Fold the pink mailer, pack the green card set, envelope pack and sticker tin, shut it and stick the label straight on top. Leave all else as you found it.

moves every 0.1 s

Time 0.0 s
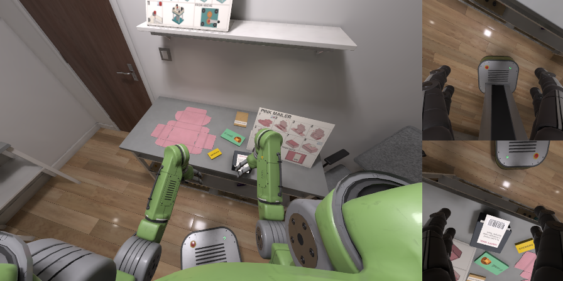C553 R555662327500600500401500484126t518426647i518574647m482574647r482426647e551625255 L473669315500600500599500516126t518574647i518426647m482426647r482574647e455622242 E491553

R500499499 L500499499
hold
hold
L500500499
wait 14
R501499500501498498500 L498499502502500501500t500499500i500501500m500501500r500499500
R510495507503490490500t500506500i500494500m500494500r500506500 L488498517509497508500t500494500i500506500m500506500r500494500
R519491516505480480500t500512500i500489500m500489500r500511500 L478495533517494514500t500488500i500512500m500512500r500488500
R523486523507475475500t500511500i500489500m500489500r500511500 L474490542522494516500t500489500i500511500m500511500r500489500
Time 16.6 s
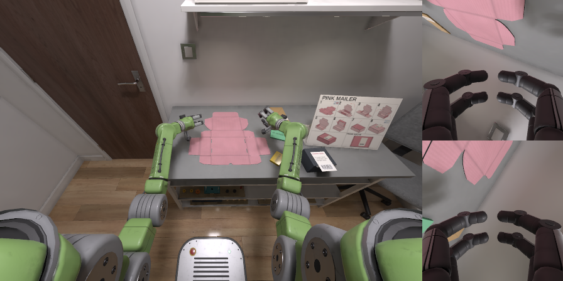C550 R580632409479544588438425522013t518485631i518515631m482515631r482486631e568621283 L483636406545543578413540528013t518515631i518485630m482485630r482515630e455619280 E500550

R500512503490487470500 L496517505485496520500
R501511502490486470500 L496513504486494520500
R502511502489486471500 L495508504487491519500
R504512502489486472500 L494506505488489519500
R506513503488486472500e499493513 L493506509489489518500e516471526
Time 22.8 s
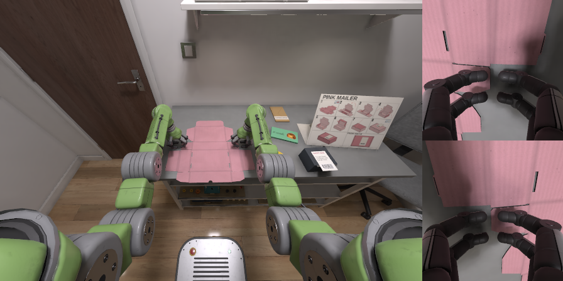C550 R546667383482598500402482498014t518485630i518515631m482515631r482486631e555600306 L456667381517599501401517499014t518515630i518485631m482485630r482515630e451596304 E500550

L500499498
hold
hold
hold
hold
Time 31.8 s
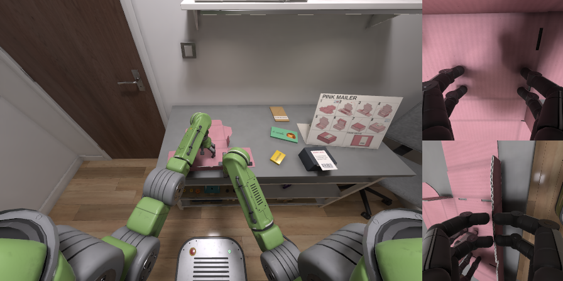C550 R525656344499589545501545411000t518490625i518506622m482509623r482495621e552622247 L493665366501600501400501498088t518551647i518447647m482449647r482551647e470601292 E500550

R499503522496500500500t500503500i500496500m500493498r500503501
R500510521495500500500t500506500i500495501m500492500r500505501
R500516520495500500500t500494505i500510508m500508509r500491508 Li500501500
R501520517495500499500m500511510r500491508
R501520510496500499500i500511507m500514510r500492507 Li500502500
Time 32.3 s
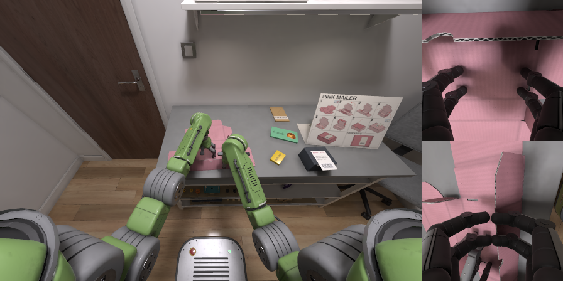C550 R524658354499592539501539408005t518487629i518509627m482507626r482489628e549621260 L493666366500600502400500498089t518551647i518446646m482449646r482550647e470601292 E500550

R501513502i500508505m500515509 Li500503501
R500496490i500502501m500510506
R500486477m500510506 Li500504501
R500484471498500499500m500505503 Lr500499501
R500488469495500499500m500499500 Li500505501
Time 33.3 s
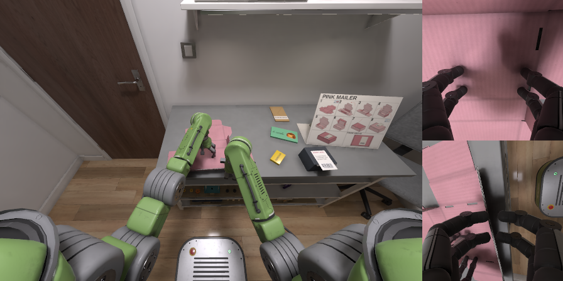C550 R528652335501597525484525405011t518488631i518515631m482512631r482489631e551615250 L493666366500600501400500498088t518551647i518447646m482449646r482551646e470601292 E500550

R519494493493534506500t500503500m500494499r500505500 Li500507502
R519494493493534506500t500503500m500494500r500505500
R519494493493533505500t500504500
R519495494494533505500t500504500
R518498493494533505500t500501498i500496498m500495497r500505497 Li500507501
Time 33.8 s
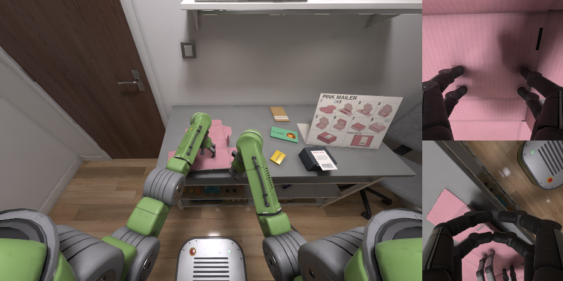C550 R538649331502599513431511429005t518494631i518515631m482506632r482493632e552611251 L493665366501600501400501498087t518551647i518448647m482449646r482552646e470601292 E500550

R518503491494533506500t500506495i500487493m500487491r500514491 Li500508501
R518507490494533506500t500511491i500479488m500479484r500522484
R519511490493533505500t500513490i500478485m500475479r500526479
R518513490493532505500t500509494i500485491m500479484r500521484 Li500508501r500497502
R515518491495528505500t500505497i500491495m500486490r500514490
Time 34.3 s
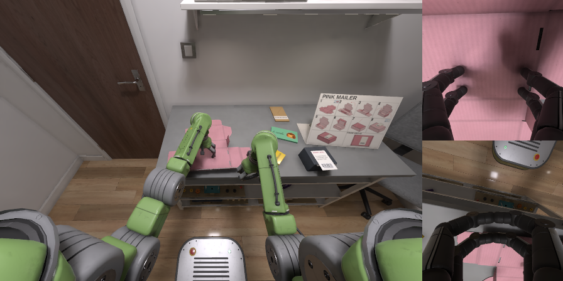C550 R547652326496600502402497479000t518497628i518508627m482505631r482495630e553611250 L493665366501600501400501498087t518551647i518448647m482449646r482552646e470601292 E500550

R511523492496521503500t500501500i500498499m500492495r500508495 Li500509501
R506529495498512501500t500496501i500503501m500498498r500501498
R501532498t500497501i500503501m500498498
R499522500m500498498 Lr500496501
R499508501t500505497i500492496m500490492r500511492
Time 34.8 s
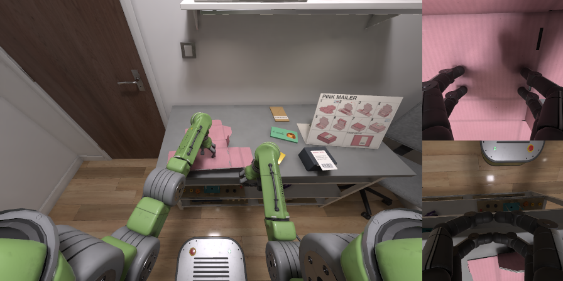C550 R550666323493600500400493499001t518494629i518510629m482506630r482494630e553616248 L493665366500600501400500498087t518551647i518448647m482449646r482552647e470601292 E500550

Rt500512492i500483489m500482485r500519485
R499500500t500514490i500480486m500478481r500522481 Li500510501
Rt500508494i500487491m500483487r500516487
Rt500504497i500492495m500489492r500511492
R499500501t500499500i500498499m500495497r500504497 Lr500495501
Rt500496502i500505502m500501500r500498500
R498501501t500496502m500502500r500498501
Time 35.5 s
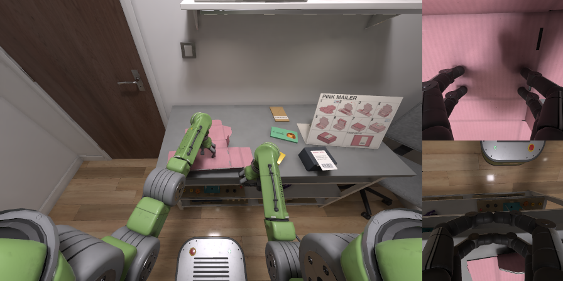C550 R550666323493600500400493499000t518495628i518509628m482506629r482494628e553616248 L493665366500600501400500498087t518551647i518448646m482449646r482552647e470601292 E500550

Li500511501
Rt500505496i500492495m500492494r500509494
Rt500512491i500482488m500483486r500517486
R501500510500499503500t500501502i500500503m500504503r500496503 Lr500494500
R505500526500497508500t500498504i500501505
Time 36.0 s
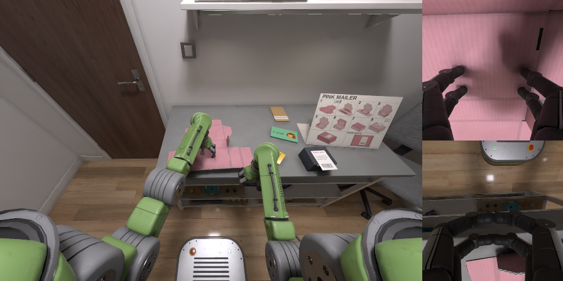C550 R550666325492600500400492498000t518496628i518508627m482506627r482494627e553617249 L493665366500600501400500498087t518551647i518448646m482449646r482552647e470601292 E500550

R504500537500496511500m500506503r500495503 Li500512501
R500500538500498512500i500498501m500502501r500498501e507500540 Lr500494501
R492501533499499512500i500497500r500501500
R484500530500500512500
R477500526500500511500i500497499m500498500r500502500 Li500513501r500493501
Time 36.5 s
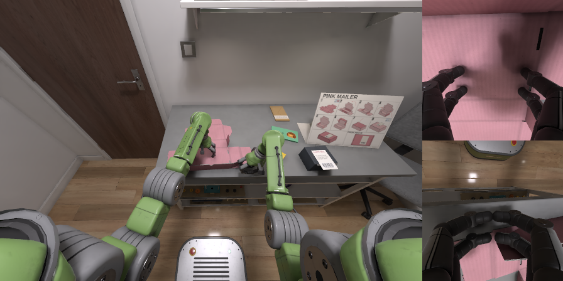C550 R548665342471596498404471495000t518494631i518507631m482510630r482491630e556615267 L493664366501600501400501498087t518551646i518448646m482449646r482552646e469600292 E500550

R474500521500501509500t500501499m500498500r500503500 Lr500493501
R475500519500500506500m500498500r500503500 Lr500492502
R479500521500500504500t500501498i500497498m500499499r500501498
R481500518t500502498r500501498
R480500511501501501500m500499499
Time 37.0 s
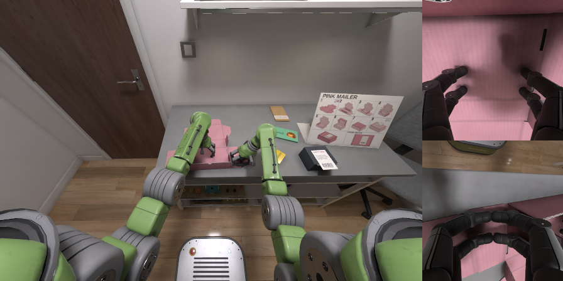C550 R537665352461592497408461494000t518493631i518504630m482507629r482493630e556613277 L492665366500600501400500498080t518551647i518455646m482449646r482555647e469600292 E500550

R479501501t500502499 Li500506501r500488501
R478501492r500502500 Li500501502
R478501487 Li500494502r500487501
R482501485i500500499m500498500 Li500490502r500486501
R490501488r500502499 Li500488502
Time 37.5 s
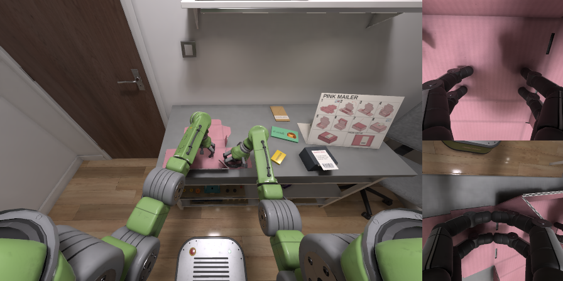C550 R528665349461592499408461495000t518493631i518505630m482507630r482494630e554614273 L492664366500600501400500499074t518551647i518461646m482449646r482552646e470600292 E500550

R495501493 Li500487502
R501494503t500498502i500502502m500501502r500499502 Li500485502r500488501
R507484512t500485510i500517511m500515510r500485510 Li500483501
R506473516500500496500t500464515i500532514m500534515r500465515 L502506496t500493499i500500493m500507500r500492500
R500466514500500489500t500462512i500537512m500538513r500461513 L502495496t500488493i500507485m500512494r500489495
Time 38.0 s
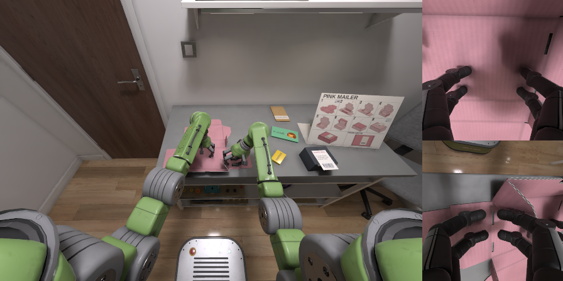C550 R529660351463593499407463495029t518476641i518521640m482522640r482479640e553611276 L492664366500600501400500499076t518549646i518457646m482450646r482550646e470600292 E500550

R492465509501500484500i500535506 L497480492500499498500t500487491i500512485m500513491r500488492e496498493
R488468505501500483500i500521502e491485506 L488462487501498495500t500490489i500511491m500513486r500489488e489494486
R485476502501500487500i500510501e491494507 L479457478501498493500t500489490i500511497m500511490r500489488e483492479
R485487501500500491500i500499500 L473461473500498493500i500510499m500511494r500489492e482497476
R486495502500500495500t500501500i500496500m500501500e491490508 L469473468500498495500i500513500m500510498r500490497e482510472
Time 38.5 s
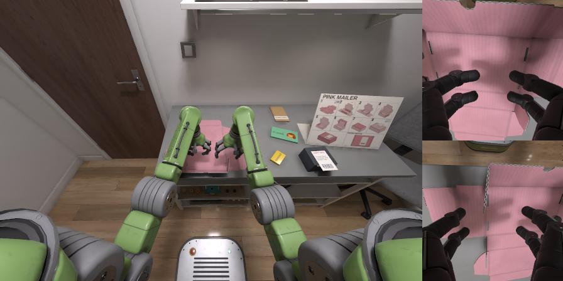C550 R524647354485599500401485495087t518450647i518553647m482548647r482451647e547605281 L486650357508600502400508496037t518529631i518476631m482471631r482529632e464599282 E500550

R488498503500500496500e492490506 L466487465501499498500t500498499i500511500m500510499r500490499e484518467
R489498503500500496500 L463497461502500501500t500496500i500505500m500512500r500488500
R488498502500500496500 L462500458502500502500t500494500i500504500m500505500r500492500
R487499502501500497500i500499500 L463501459502500502500t500489500m500505500r500495500
R486501502501500497500 L467503463501500502500t500496500i500502499m500502499r500499499
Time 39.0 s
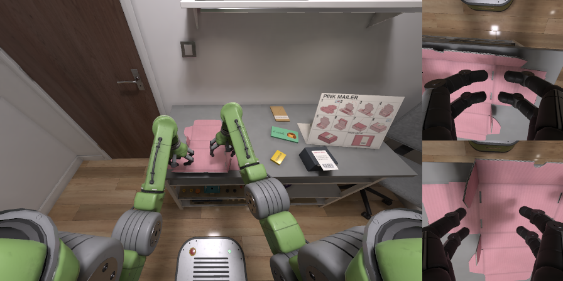C550 R517646356492600500400492495082t518451647i518550646m482549647r482451647e543601283 L468646338508599507400509496019t518521631i518486631m482484631r482516631e456608261 E500550

R484510502500500496500 L474505469500500502500t500497498i500508496m500510496r500492496
R480523503500500494500 L480505476t500499500i500500499m500502500r500498500
R483528502501500494500 L486506482498500501500t500495500i500498501r500499501
R490522501501500497500 L492506486497500500500t500497500i500498501m500498501r500501501
R497514499 L496507488497500500500t500494497i500508496m500508496r500491496
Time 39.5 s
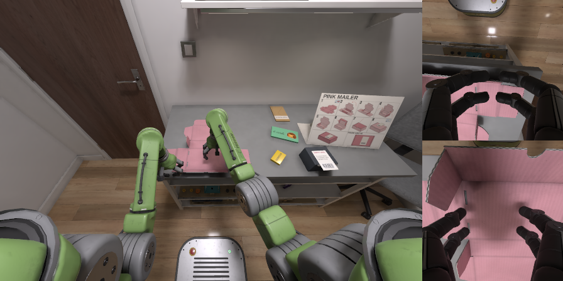C550 R510655357500600500400500495082t518451647i518549646m482549647r482451647e537604286 L458649327507600506400507496012t518515630i518488630m482487630r482513630e455611250 E500550

R500511499 L497506489t500498500i500499500m500499500r500501500
R501510499 L497507489498500501500r500502501
R501510499 L496506490498500500500i500495503
R500509499 L496507491497500500500t500500501m500498501
R500510499 L496508491
